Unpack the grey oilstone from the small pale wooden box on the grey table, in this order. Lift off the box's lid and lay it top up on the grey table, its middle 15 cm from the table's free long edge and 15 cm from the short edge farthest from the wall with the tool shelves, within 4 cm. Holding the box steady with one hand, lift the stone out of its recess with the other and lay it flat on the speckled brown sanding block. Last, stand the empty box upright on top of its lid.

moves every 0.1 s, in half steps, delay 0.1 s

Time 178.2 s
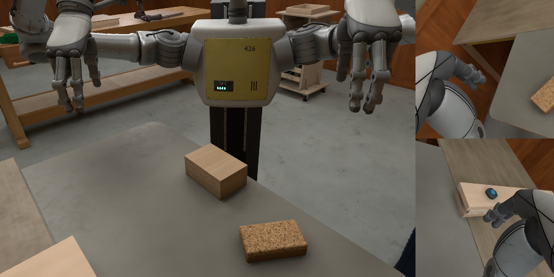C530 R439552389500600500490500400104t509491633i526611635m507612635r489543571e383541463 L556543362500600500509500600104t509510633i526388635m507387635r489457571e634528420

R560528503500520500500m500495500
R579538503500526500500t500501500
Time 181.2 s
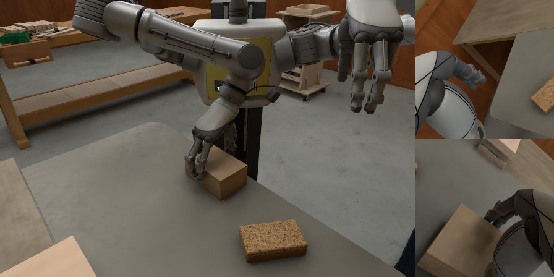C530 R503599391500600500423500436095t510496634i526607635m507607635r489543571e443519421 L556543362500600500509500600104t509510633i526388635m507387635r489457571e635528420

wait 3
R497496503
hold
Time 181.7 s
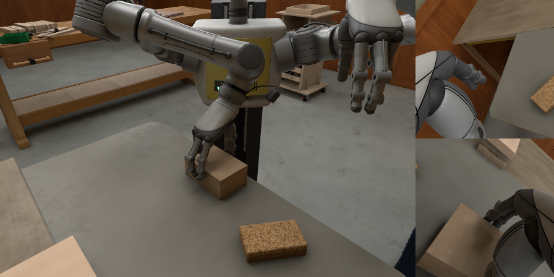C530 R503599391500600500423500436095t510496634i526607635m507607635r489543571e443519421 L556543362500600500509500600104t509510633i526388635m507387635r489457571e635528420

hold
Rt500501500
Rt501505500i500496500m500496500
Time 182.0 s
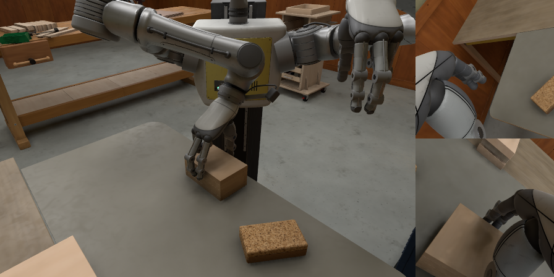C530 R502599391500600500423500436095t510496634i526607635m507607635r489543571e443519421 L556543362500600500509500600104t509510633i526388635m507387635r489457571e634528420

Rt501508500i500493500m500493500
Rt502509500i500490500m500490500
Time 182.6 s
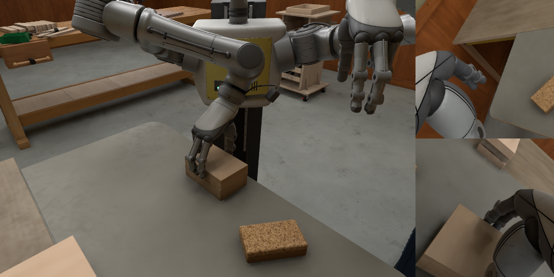C530 R502599391500600500423500436081t511503634i526600635m507600635r489543571e443519421 L556543362500600500509500600104t509510633i526388635m507387635r489457571e634528420

Rt501524499i499488501m500489499r500500497
R499488503t501522499m500488499r500500497
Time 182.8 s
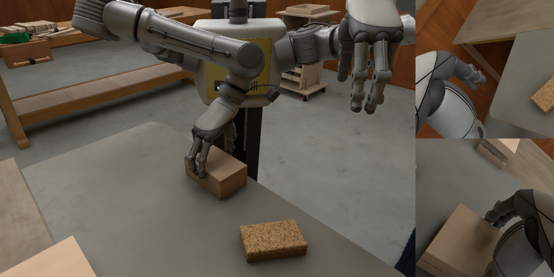C530 R502599391500600500423500436080t511505634i526601636m507601635r489543568e443519421 L556543362500600500509500600104t509510633i526388635m507387635r489457571e634528420

R497468503t501522499r500500497
R485452511500496500500t501522499r500500497 L488508508500506500500
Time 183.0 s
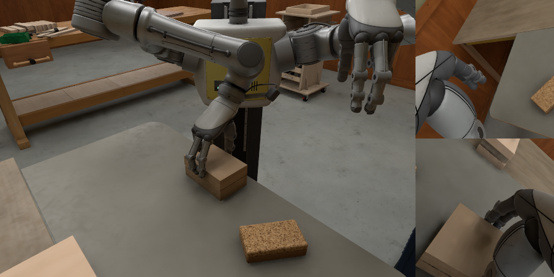C530 R502596391500600500423500436080t511504634i526600636m507600635r489544566e442517422 L556543362500600500509500600104t509510633i526388635m507387635r489457571e634528420

R464446525500488500500t501522499r500501497 L472522516500512500500
R437462540500478500500t501522499r500501497 L453536524500520500500
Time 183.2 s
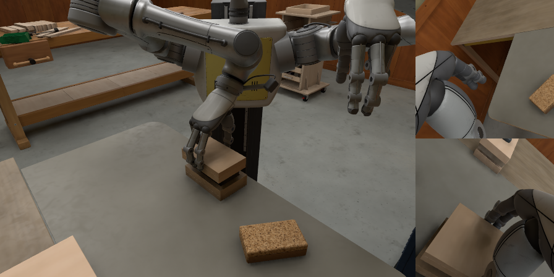C530 R499591393500600500426500433080t511504634i526600636m507600635r489544565e438514425 L554545364500600500513500599104t509510633i526388635m507387635r489457571e634530419

R416486551500470500500t501522499r500501497 L438548529500528500500
R406504559500466500500t501522499e386496568 L430558532500532500500
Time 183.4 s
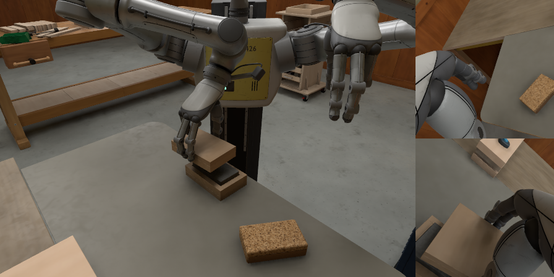C530 R491589398500600500433500425080t511504634i526600636m507600635r489545563e427513431 L548550366500600500523500597104t509510633i526388635m507387635r489457571e633532417

R405508561500464500500t501522499r500501498e383502579 L429560532500532500500
R406508561500464500500t501522499e381510592 L431560534498532501500
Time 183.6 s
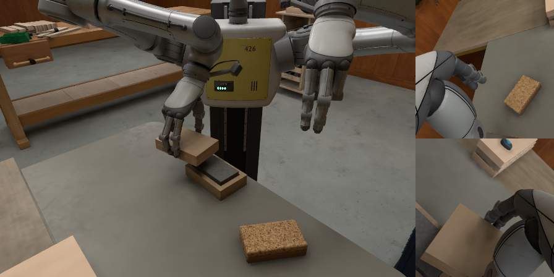C530 R481590404500600500444500417080t511504634i526600636m507600635r489545561e415512440 L541557369501600500534500594104t509510633i526388635m507387635r489457571e631536415

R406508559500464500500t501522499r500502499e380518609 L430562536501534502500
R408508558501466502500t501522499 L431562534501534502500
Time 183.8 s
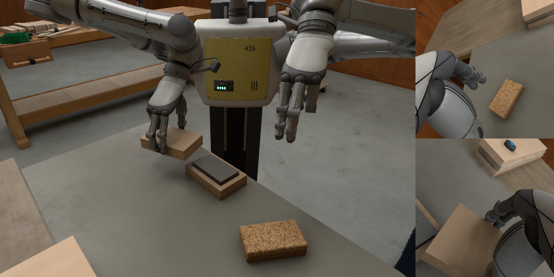C530 R471591410500600499456500410080t511504634i526600636m507600635r489546560e402514451 L533563373500600500545500589104t509510633i526388635m507387635r489457571e629540413

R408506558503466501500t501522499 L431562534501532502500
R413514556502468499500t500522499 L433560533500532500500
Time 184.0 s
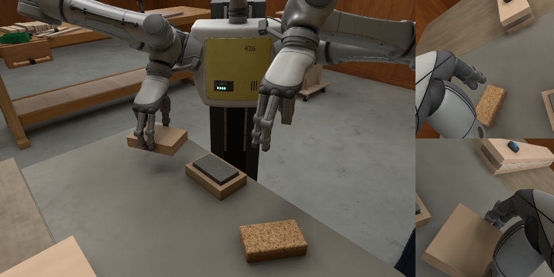C530 R461592416500600500467500405065t512513634i525594636m507595635r489547560e390517466 L526570376500600500556500583104t509510633i526388635m507387635r489457571e625545410

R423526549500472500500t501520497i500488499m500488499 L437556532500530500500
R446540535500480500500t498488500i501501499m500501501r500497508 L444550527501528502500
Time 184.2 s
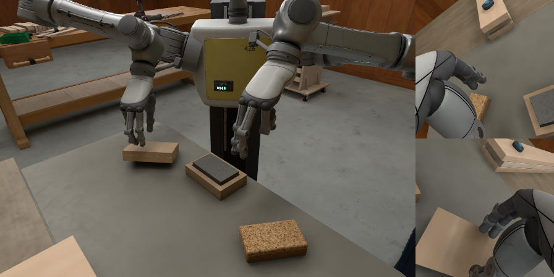C530 R453595422500600500478500403044t515527633i525587636m507588634r489547560e382522481 L519576379501600500565500576104t509510633i526388635m507387635r489457571e622549408

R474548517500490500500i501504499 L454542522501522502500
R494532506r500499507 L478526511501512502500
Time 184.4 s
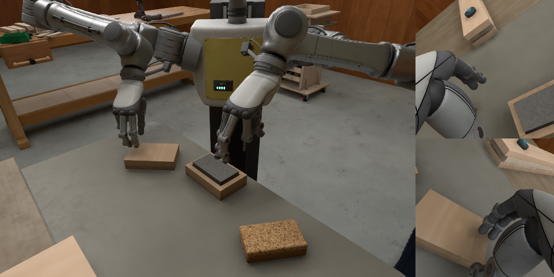C530 R449600424500600500482500402057t513516634i526589635m507590635r489544567e379525487 L513581382500600500571500570104t509510633i526388635m507387635r489457571e618552406

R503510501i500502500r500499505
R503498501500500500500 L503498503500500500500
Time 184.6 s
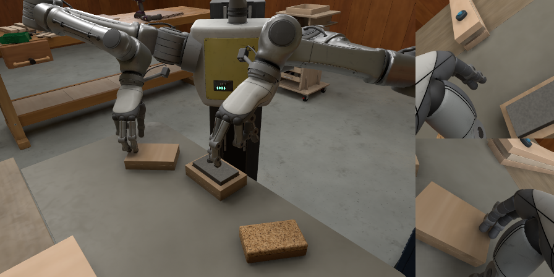C530 R449601424500600499482499402062t512512634i526590635m507589635r489544569e379525487 L513582382500600500572500569104t509510633i526388635m507387635r489457571e618553406

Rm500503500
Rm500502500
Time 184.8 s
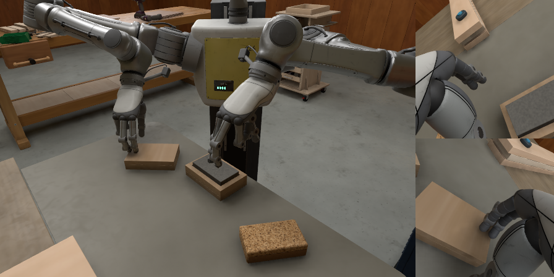C530 R449601424500600499483499402064t512511634i526591635m507590635r489543571e379525488 L513582382500600500572500569104t509510633i526388635m507387635r489457571e618553406

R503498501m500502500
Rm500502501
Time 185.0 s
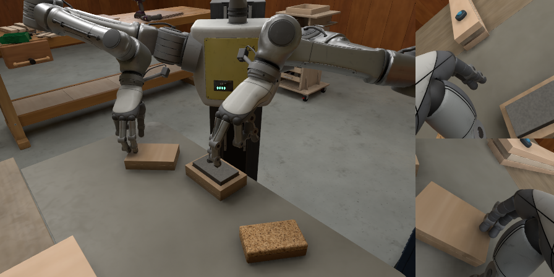C530 R449601424500600499483499402064t512511634i526591635m507591635r489543572e379525487 L512582382501600500572499569104t509510633i526388635m507387635r489457571e618553406

Rt500499500
R503492501t499496500i500504500m501506501
R504486501t499493500i500508500m501510500
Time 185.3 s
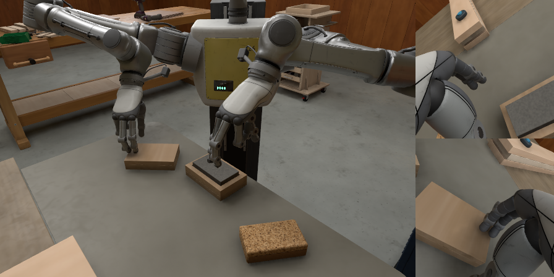C530 R449601424500600499483499402065t512510634i526591635m507592635r489543572e379525487 L513582382500600500572500569104t509510633i526388635m507387635r489457571e618553406

R508480497t498490500i500510500m500510500
R515480493500498500500t498490500i500510500m500509499
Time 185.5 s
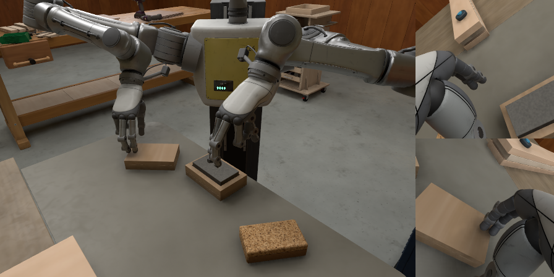C530 R449600424500600499483499402077t511506634i526597635m507599636r489543572e379525487 L512582382500600500572500569104t509510633i526388635m507387635r489457571e618553406

R521486487500496500500t498489500i500510500m500508500
R525494481500494500500t499492500i500508500m500507500
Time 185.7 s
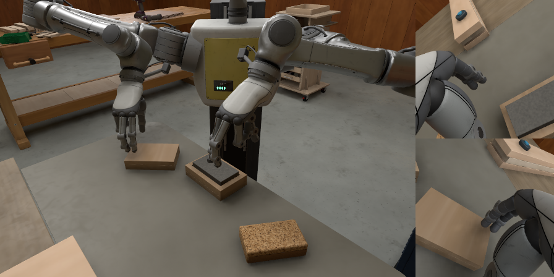C530 R451598422500600499483500401090t510498634i526604635m507605635r489543572e380524485 L513582382500600500572500569104t509510633i526388635m507387635r489457571e618553406

R527496480500494500500
R529498480500494500500
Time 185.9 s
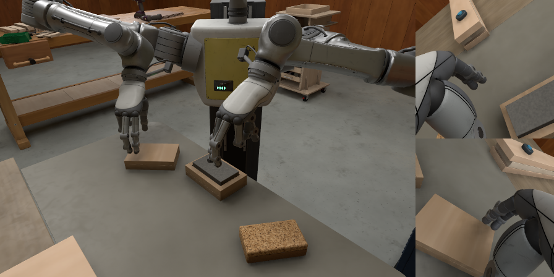C530 R453597420500600500486500401102t509492634i526610635m507610636r489543572e381523481 L513582382500600500572500569104t509510633i526388635m507387635r489457571e618553406

R529498480500494500500
R527498480501494502500
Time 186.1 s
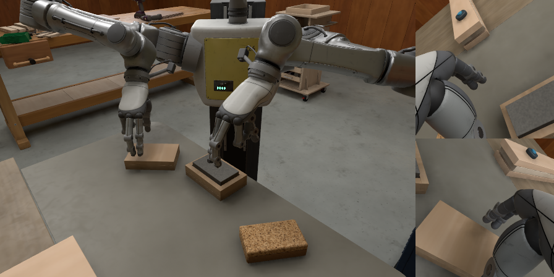C530 R456597418500600500488500401102t509492634i526610635m507610636r489543572e383523476 L512582382500600500572500569104t509510633i526388635m507387635r489457571e618553406

R524502484
R521510487500496500500
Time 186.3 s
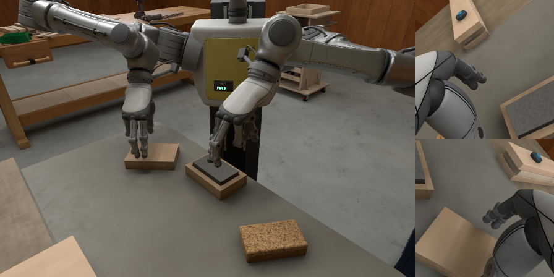C530 R459597416500600500490500401102t509492634i526610635m507610636r489543572e384523472 L513582382500600500572500569104t509510633i526388635m507387635r489457571e618553406

R514516491
R508518497 L501498502
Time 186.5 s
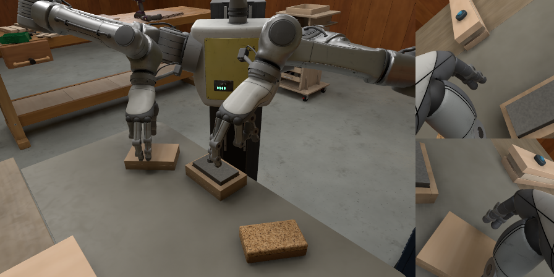C530 R461599414500600501491501400102t509492634i526610635m507610636r489543572e385523470 L513582382500600500572500569104t509510633i526388635m507387635r489457571e618553406

R504518501
R503518501
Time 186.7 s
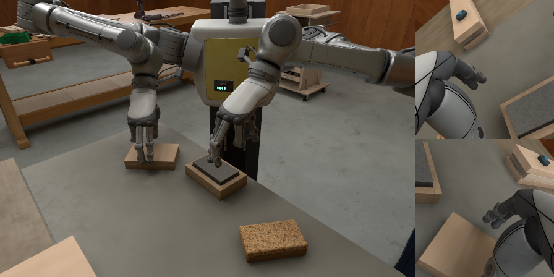C530 R461600414500600501491501400102t509492634i526610635m507610636r489543572e386524469 L513582382500600500572500569104t509510633i526388635m507387635r489457571e618553406

R503516501
R503514501
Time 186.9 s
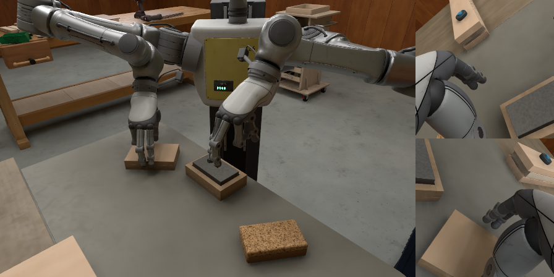C530 R461603414500600501491501400102t509492634i526610635m507610636r489543572e386525467 L512582382500600500572500569104t509510633i526388635m507387635r489457571e618553406

R503512503e505500490
R501510504
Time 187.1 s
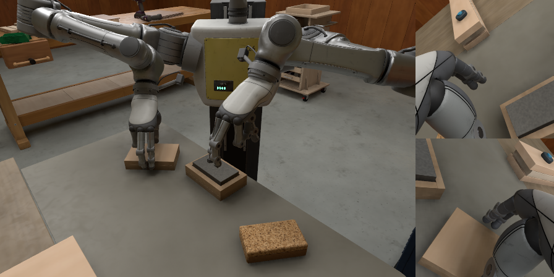C530 R461605414500600500491500400102t509492634i526610635m507610636r489543572e386525466 L512582382500600500572500569104t509510633i526388635m507387635r489457571e618553406

R501506502
hold
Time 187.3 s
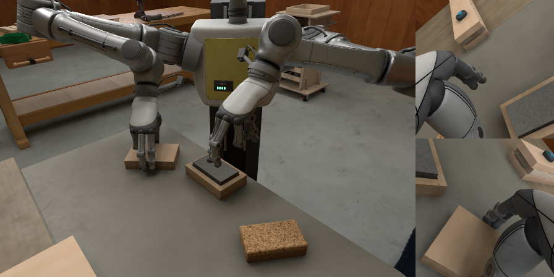C530 R461606414500600500491500400102t509492634i526610635m507610636r489543572e386525466 L512582382500600500572500569104t509510633i526388635m507387635r489457571e618553406

hold
hold
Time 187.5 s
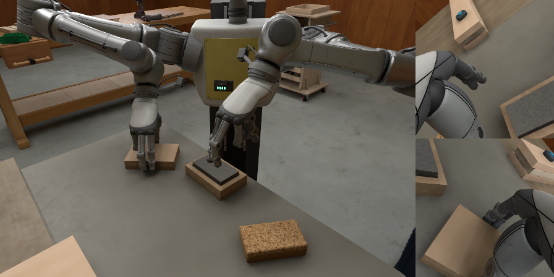C530 R461606414500600500491500400102t509492634i526610635m507610636r489543572e386525466 L512582382500600500572500569104t509510633i526388635m507387635r489457571e618553406

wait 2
R503498503
R505498503
hold
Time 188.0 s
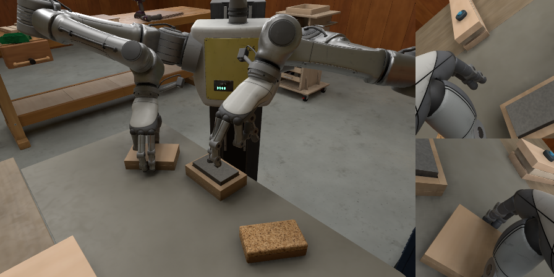C530 R462606414500600500491500400102t509492634i526610635m507610636r489543572e386525466 L512582382500600500572500569104t509510633i526388635m507387635r489457571e618553406

hold
hold
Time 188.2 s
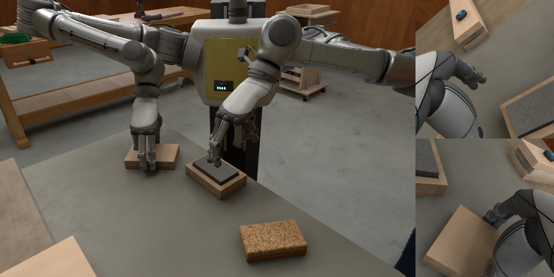C530 R462606414500600500491500400102t509492634i526610635m507610636r489543572e386525466 L512582382500600500572500569104t509510633i526388635m507387635r489457571e618553406

Rt500502500i500497500m500498500
Rt501506500i500494500m500494500
Rt501508500i500492500m500491500
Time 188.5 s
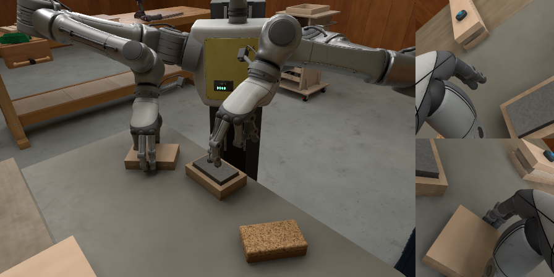C530 R462606414500600500491500400096t509495634i526606636m507608635r489543572e386525466 L512582382500600500572500569104t509510633i526388635m507387635r489457571e618553406

Rt502510500i500491500m500490500
Rt502510500i500490500m500490500
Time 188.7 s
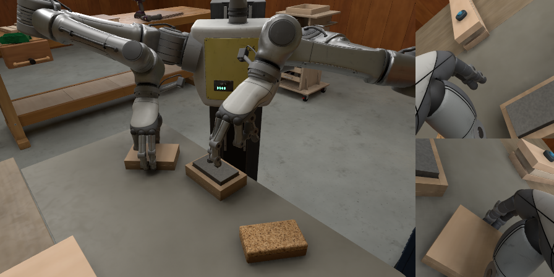C530 R462606414500600500491500400084t510501634i526601636m507601635r489543572e386525466 L512582382500600500572500569104t509510633i526388635m507387635r489457571e618553406

Rt500500499i500495500m500495500
Rt500507501i500499501m500498500r500500499
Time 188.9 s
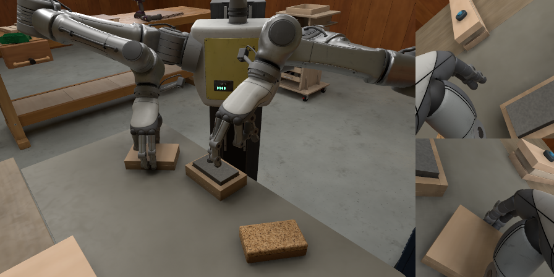C530 R462606414500600500491500400082t510500633i526598635m507598636r489543572e386525466 L512582382500600500572500569104t509510633i526388635m507387635r489457571e618553406

Rt501518501i499496501m499496500r500500497
Rt501526500i499492500m499492499
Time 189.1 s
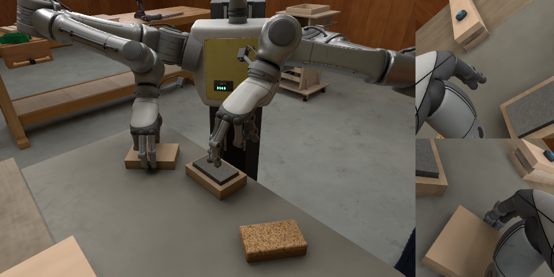C530 R462606414500600500491500400081t511502634i526599636m507599636r489543570e386525466 L512582382500600500572500569104t509510633i526388635m507387635r489457571e618553406

Rt501523500i499490500m500490499r500500497
Rt501522499i499488500m500488499r500500497
Rt500522499r500500497
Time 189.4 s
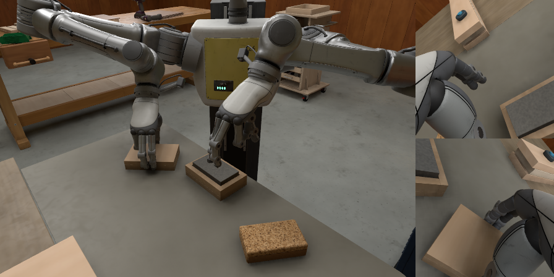C530 R462606414500600500491500400080t511504634i526600636m507600635r489543568e386525466 L512582382500600500572500569104t509510633i526388635m507387635r489457571e618553406

Rt500522499r500500497
Rt500522499r500501497
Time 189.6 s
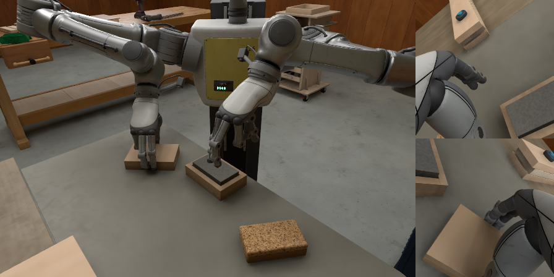C530 R462606414500600500491500400080t511503634i526599635m507599635r489543566e386525466 L512582382500600500572500569104t509510633i526388635m507387635r489457571e618553406

Rt500522499r500501497
R499492504t500522499r500501497
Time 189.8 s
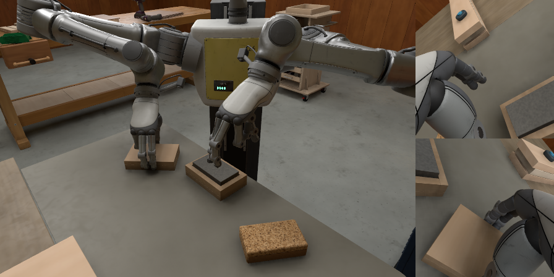C530 R462606414500600500491500400080t511503634i525599635m507599635r489544564e386525466 L512582382500600500572500569104t509510633i526388635m507387635r489457571e618553406

R496478508t500522499r500501498
R486472515500504500500t500522500r500501498
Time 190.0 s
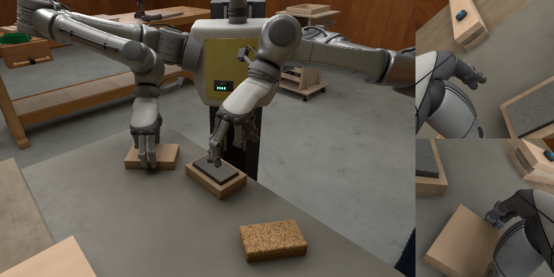C530 R462606414500600500491500400080t511503634i525599635m507599635r489544562e386525466 L512582382500600500572500569104t509510633i526388635m507387635r489457571e618553406

R468480530500508500500t500522500r500501499 L497500505500502500500
R455494542500510500500t500523499r500502499 L494504506498504501500
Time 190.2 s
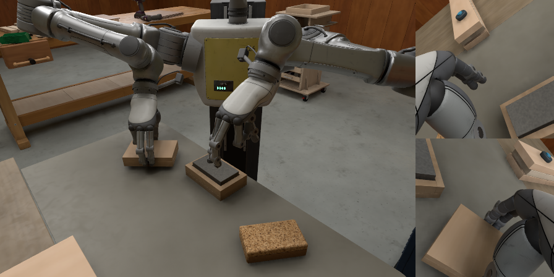C530 R459602416500600500489500401080t511503634i525599635m507599635r489545561e384524473 L512582382500600500572500569104t509510633i526388635m507387635r489457571e617553406

R453502543500510500500t500523499 L492506507498504501500
R465508533500508500500t500523499 L492506507500504500500
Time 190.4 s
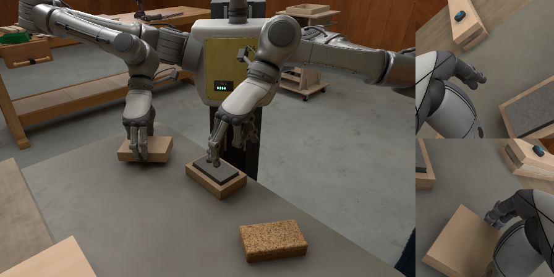C530 R454603420500600500486500401080t511503634i525599635m507599635r489546560e381525480 L511583383500600500573500568104t509510633i526388635m507387635r489457571e617554405

R481516519t500523499 L493506504501504502500
R494520506501502502500t500523499 L495508504501504502500
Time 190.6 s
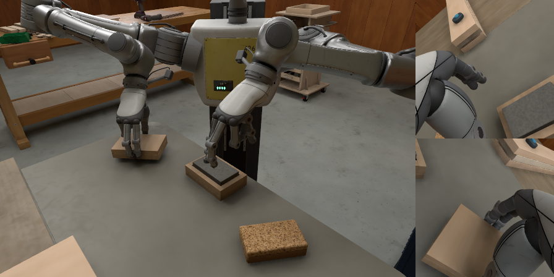C530 R451604423500600500483500401080t511503634i525599635m507599635r489547560e379526484 L510583383500600500574500567104t509510633i526388635m507387635r489457571e616554405

Rt500523499 L497506503500504500500
Rt500523499 L497504505500504500500
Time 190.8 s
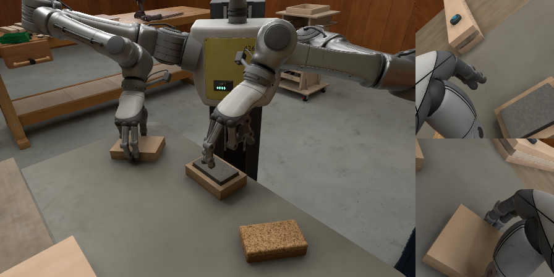C530 R450606423500600500483500402080t511503634i525599635m507599635r489547560e379527483 L510584383500600500575500566104t509510633i526388635m507387635r489457571e616555405

R503498503t499523499 L496504506
Rt499523499 L496504506498502501500
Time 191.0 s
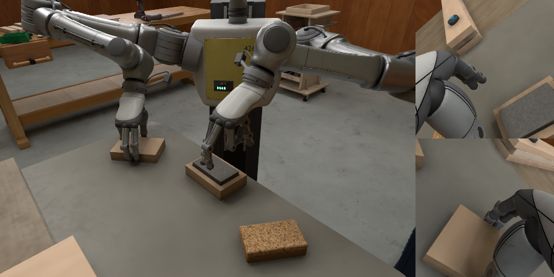C530 R450606423500600500483500402080t511503634i525599635m507599635r489547560e379527483 L509585383500600500576500565104t509510633i526388635m507387635r489457571e616555405

Rt499523499
Rt499523499
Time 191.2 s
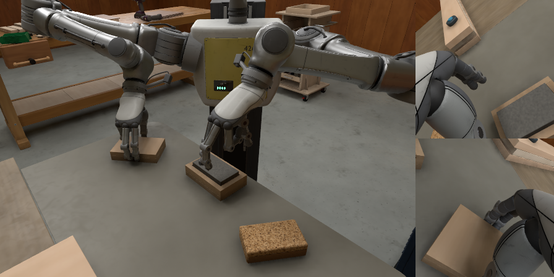C530 R450606424500600500483500402080t511503634i525599635m507599635r489547560e380527483 L508585384500600499577501564104t509510633i526388635m507387635r489457571e615556405

Rt499523499
Rt499523499i500489501
Rt499523499
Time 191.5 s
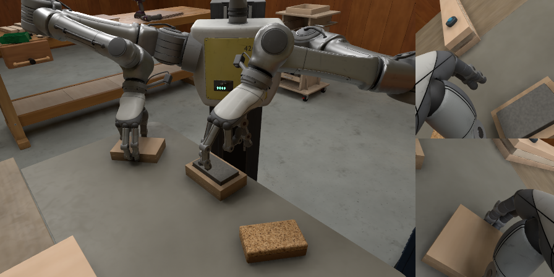C530 R450606423500600500483500402080t511503634i526599636m507599635r489547560e380527483 L508586384500600499577501564104t509510633i526388635m507387635r489457571e615556405

Rt499523499
Rt499522499 L505496503
Rt499522499 L506496504
Rt499523499
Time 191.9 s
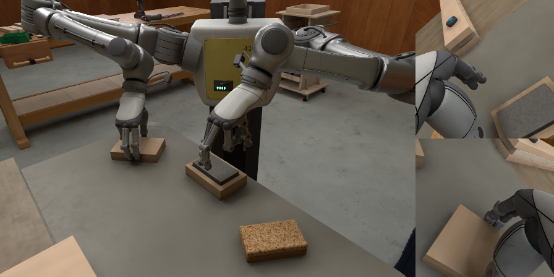C530 R450606423500600500483500402080t511503634i526599636m507599635r489547560e380527483 L509585384500600499577501564104t509510633i526388635m507387635r489457571e616556405

Rt499523499
Rt499523499
